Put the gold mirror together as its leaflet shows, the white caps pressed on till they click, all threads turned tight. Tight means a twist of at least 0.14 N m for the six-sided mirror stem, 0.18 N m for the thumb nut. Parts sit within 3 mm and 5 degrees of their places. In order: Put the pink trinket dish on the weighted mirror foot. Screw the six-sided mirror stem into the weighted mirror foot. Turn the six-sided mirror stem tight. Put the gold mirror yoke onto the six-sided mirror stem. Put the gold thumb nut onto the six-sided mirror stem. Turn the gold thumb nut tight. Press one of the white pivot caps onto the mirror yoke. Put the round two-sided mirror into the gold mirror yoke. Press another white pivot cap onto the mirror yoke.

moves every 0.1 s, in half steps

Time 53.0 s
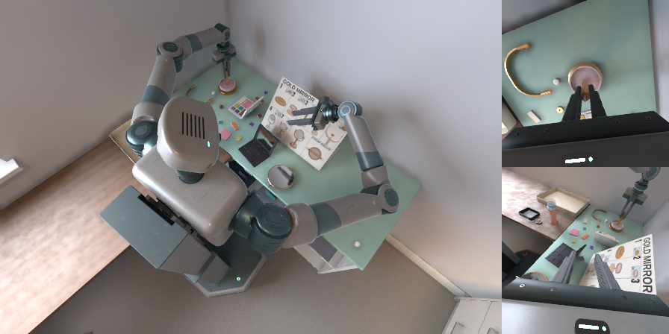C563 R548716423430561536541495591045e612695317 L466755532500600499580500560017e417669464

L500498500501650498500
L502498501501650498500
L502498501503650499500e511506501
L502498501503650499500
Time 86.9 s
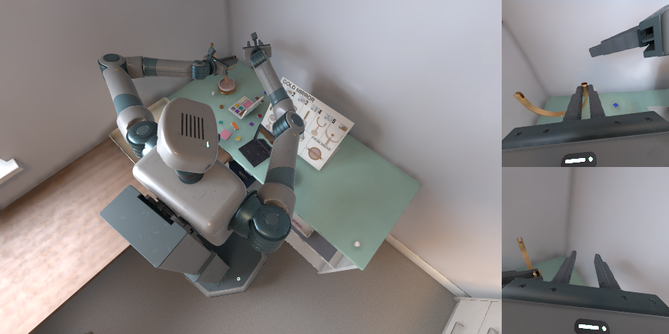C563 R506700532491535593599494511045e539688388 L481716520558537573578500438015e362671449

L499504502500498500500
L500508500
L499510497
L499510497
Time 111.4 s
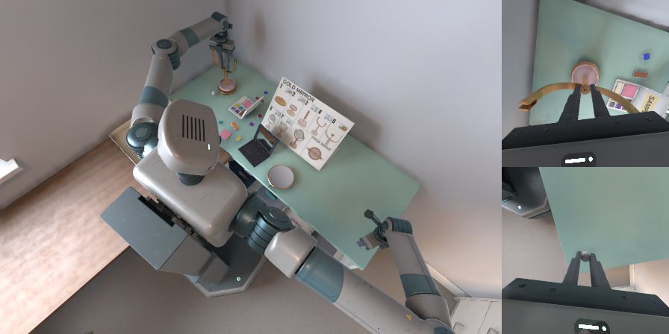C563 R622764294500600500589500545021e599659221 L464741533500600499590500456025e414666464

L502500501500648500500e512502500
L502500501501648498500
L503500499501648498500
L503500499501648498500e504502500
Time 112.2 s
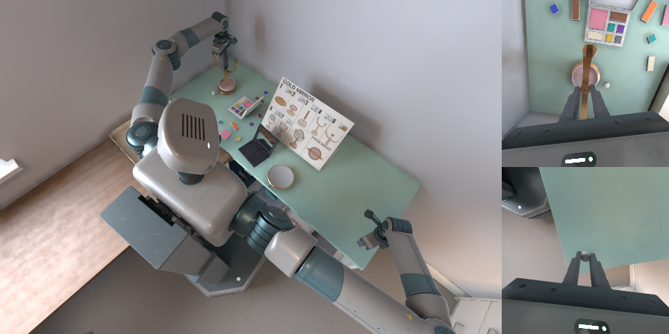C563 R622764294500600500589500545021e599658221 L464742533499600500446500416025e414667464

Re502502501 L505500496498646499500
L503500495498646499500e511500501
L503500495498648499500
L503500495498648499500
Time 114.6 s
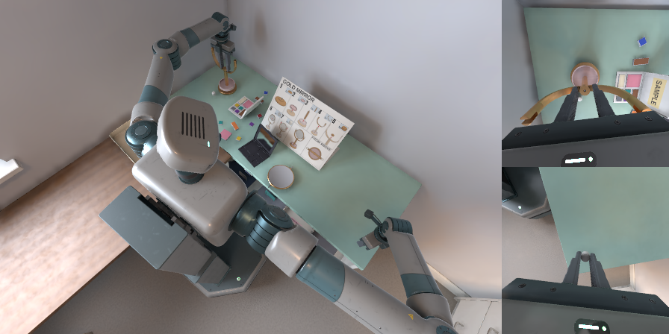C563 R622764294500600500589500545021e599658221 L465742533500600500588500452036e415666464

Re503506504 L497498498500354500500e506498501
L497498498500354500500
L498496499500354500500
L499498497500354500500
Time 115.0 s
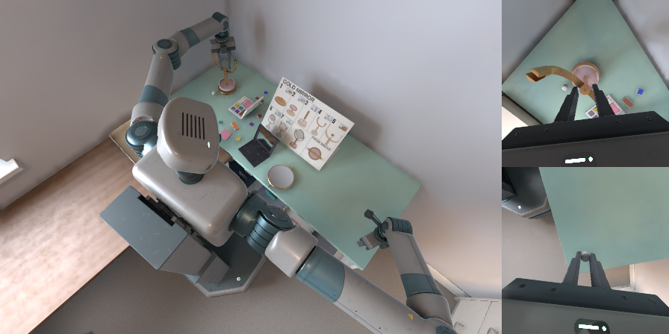C563 R622764294500600500589500545021e599658221 L465742533500600500594500533036e415666464

Re501504503 L498498499501356498500e506496501
L498500499501356498500
L498498499501354498500
L497496496500354500500
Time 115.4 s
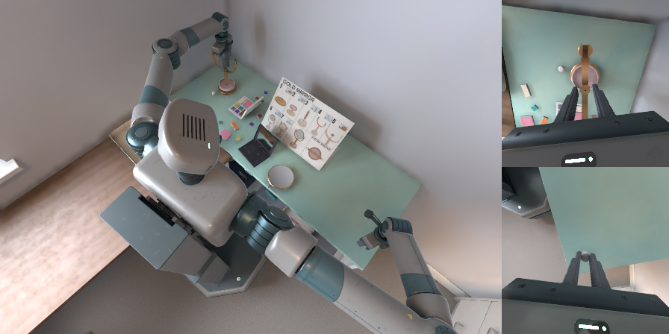C563 R622764294500600500589500545021e599658221 L465742533500600500540500592036e415666464

L497498498500376500500e507498499
L497500498500418500500
hold
hold
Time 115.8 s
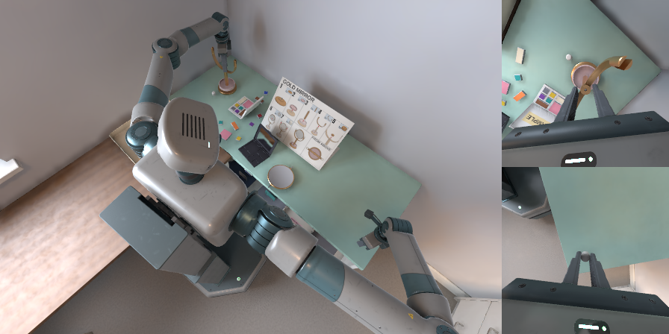C563 R622764294500600500589500545021e599657221 L465742533500600500495500600036e415665464

L498498499
hold
L498498499500506500474
L499496497500544500500
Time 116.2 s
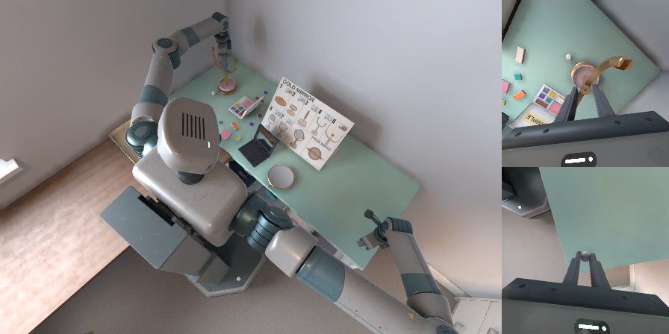C563 R622764294500600500589500545021e599657221 L465742533500600500497500600025e415665464

L497496496500590500500
L497496496500626500500
L496496495500640500500e503500502
L495496497500644500500
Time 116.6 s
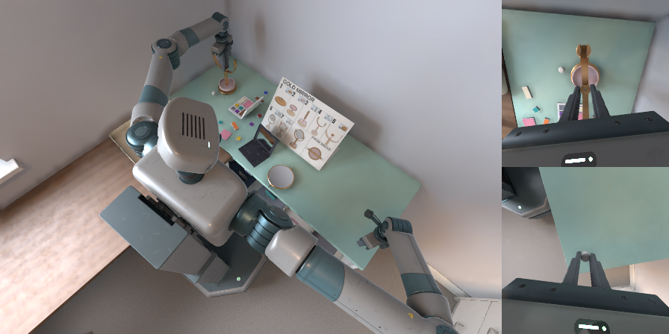C563 R622764294500600500589500545021e599657221 L465742533500600500560500580025e414666464

L495496497500646500500
L495496497500646500500
L495496497500646500500e506502501
L496496500500646500500
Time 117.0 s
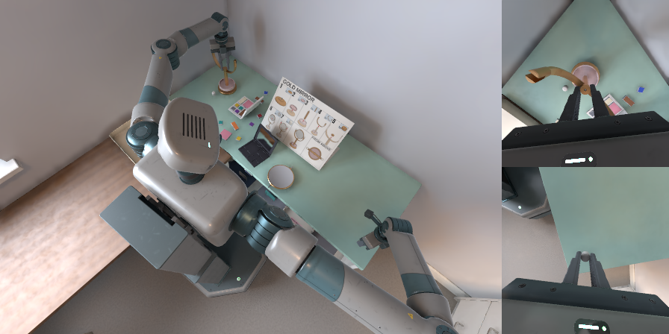C563 R622764294500600500589500545021e599657221 L465742533500600500600500509025e413666464

L496496500500646500500
L496496500500646500500
L497496501502646501500e509500500
L497496501503646499500
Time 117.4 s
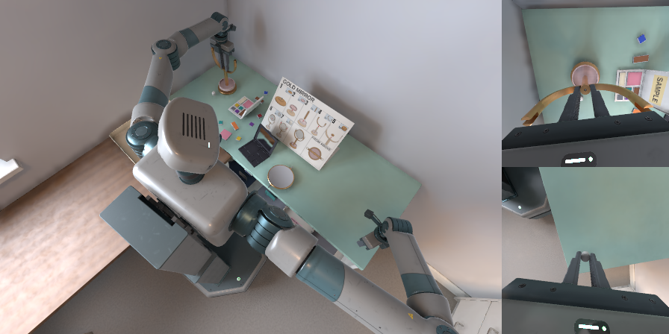C563 R622764294500600500589500545021e599657221 L464742533500600500574500432025e414667464

L497496501501644498500
L497496501500644500500
L499496502500646500500e516500500
L499496502502646501500
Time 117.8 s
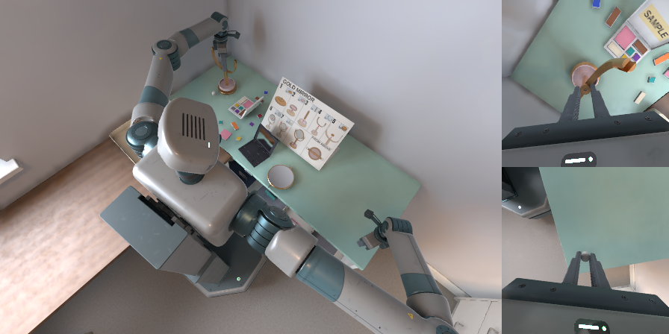C563 R622764294500600500589500545021e599657221 L464742533500600499500499400025e414667464

L499496502503646499500
L500496500501646498500
L500496500501646498500e511500501
L500496500501646498500
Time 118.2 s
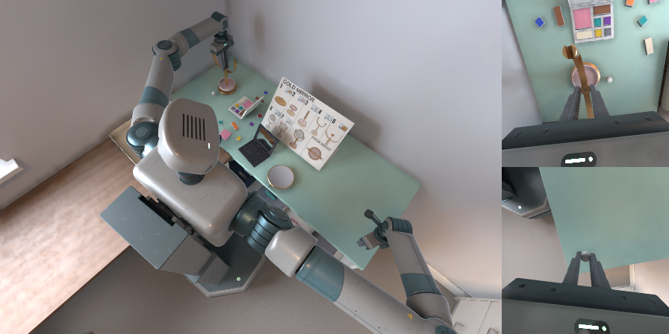C563 R622764294500600500589500545021e599658221 L464742533500600499426500433025e415667464

L501496498503646499500
L501496498503646499500
L501496498503646499500e506500501
Re502510501 L501496498500642500500
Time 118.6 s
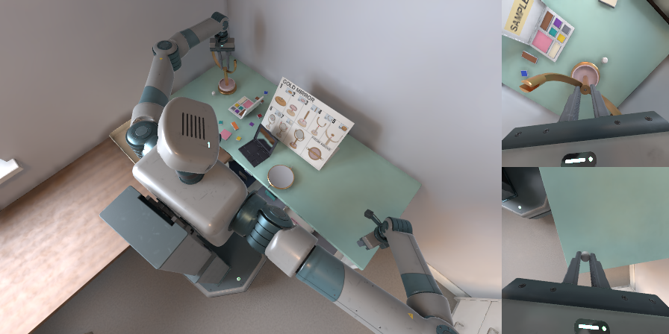C563 R622764294500600500589500545021e599657221 L465742533500600500400500509024e415668464

L501496498500608500500
L499496497500560500511
L499496497500490500500
L499498497500426500500e509496500
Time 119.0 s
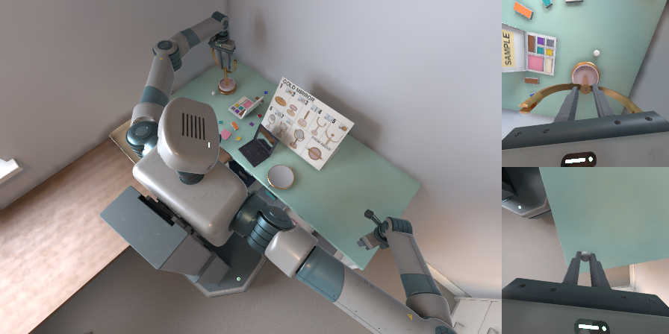C563 R622764294500600500589500545021e599658221 L465741533500600500406500535035e415668464

L497500496500384500500
L497500498500364500500
L495498497500358500500
L495498497500354500500e503498499
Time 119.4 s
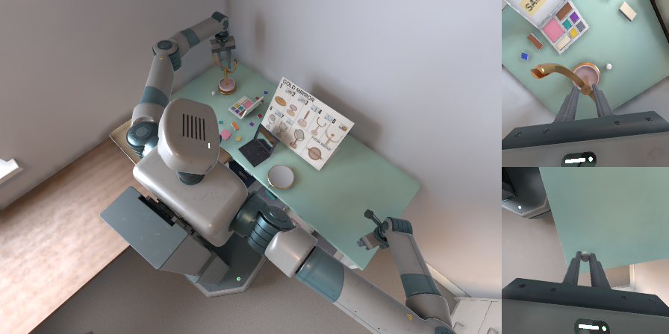C563 R622764294500600500589500545021e599658221 L465742533500600500408500461035e415667464

L495500497500354500500
L497498498500354500500
L498500499500354500500
L498498499500354500500e509500500
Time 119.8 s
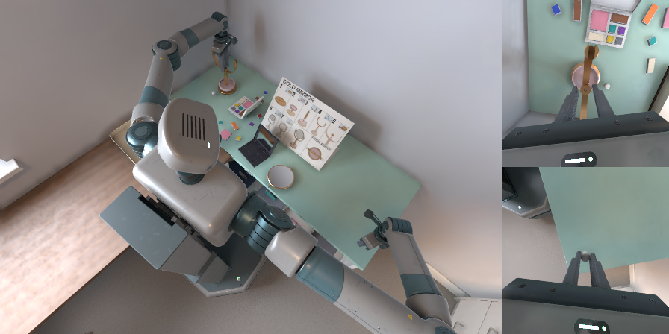C563 R622764294500600500589500545021e599658221 L465742533500600500467500406035e414667464

L498498499500354500500
L497498498500356500500
L497498496500356500500e508494502
L497498496500354500500
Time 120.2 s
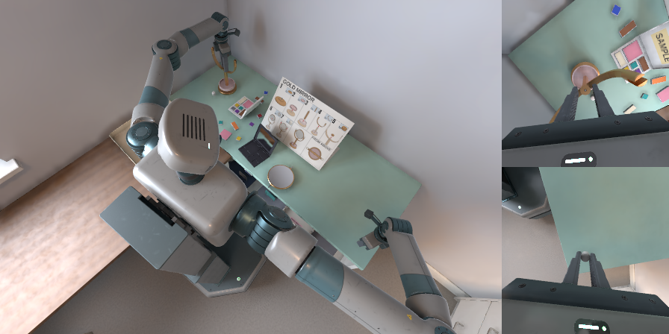C563 R622764294500600500589500545021e599658221 L465742533500600500547500412035e414667464

L498498499500354500500
L498498499500354500500
L498500499500354500500
L498500499501354498500e504500500
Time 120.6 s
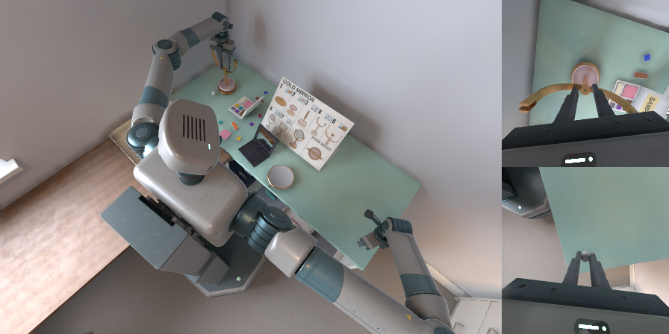C563 R622764294500600500589500545021e599659221 L465742533500600500597500475035e415667464

L498498499501354498500
L497496498501356498500
Re504502505 L497498498498356499500e509496500
L497498498498354499500
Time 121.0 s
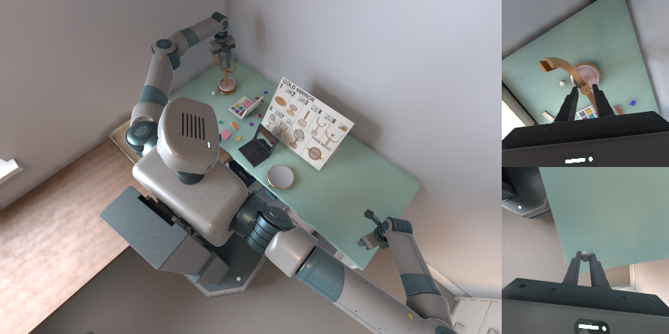C563 R622764294500600500589500545021e599658221 L464742533500600500584500555035e414666464

L498498499500354500500
L499498497500354500500
L499498497500356500500e505498498
L498498499501384498500
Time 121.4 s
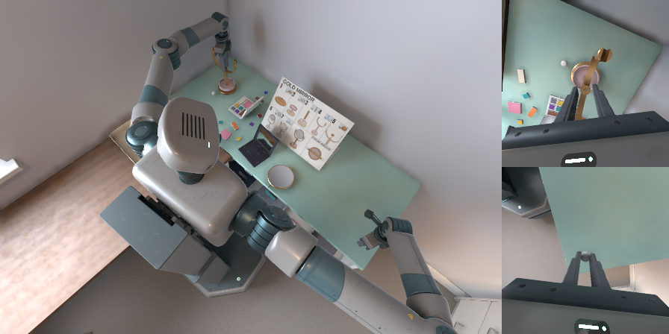C563 R622764294500600500589500545021e599658221 L465742533500600500517500599035e415666464

L498498499501428498474
L498498499500496500500
L497498498500564500500
L497498498500614500500
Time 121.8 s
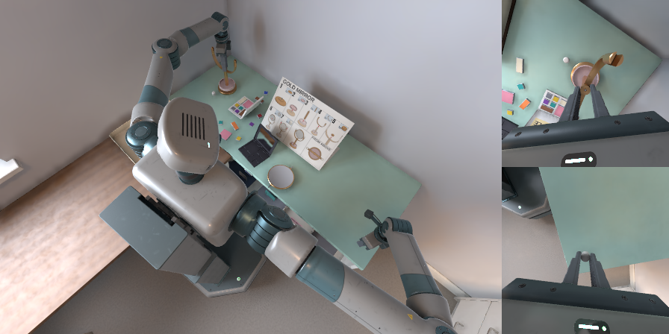C563 R622764294500600500589500545021e599658221 L465742533500600500518500598024e414666464

L498498499500638500500e507500499
L498498499500648500500
L498498499500650500500
L498498499500650500500
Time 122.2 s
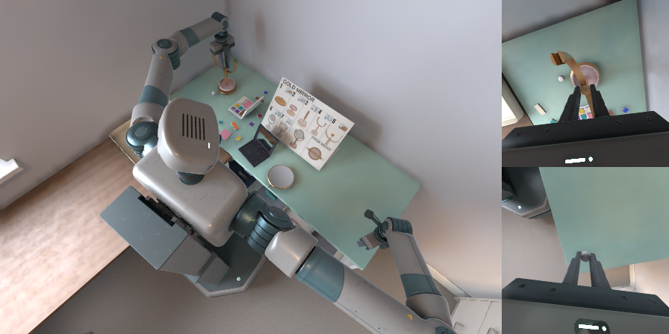C563 R622764294500600500589500545021e599658221 L465742533500600500585500553024e414666464

L498498499500650500500e509500500
L498500499500650500500
L498500499500650500500
L498500499500650500500
